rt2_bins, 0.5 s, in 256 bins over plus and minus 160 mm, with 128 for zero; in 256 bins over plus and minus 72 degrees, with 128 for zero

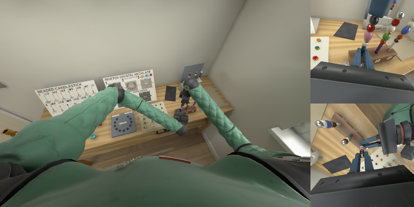R 582 -241 174, 0 0 -100, -93 36 0, 13. L 576 -239 71, 92 -20 -33, -21 -98 0, 10. Base. Camera 134 -8 846, 56 -2 -83, -4 -100 0

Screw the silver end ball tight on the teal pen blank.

0 129 127 128 129 128 123 234 128 128 128 128 128 128 255 128 128 128
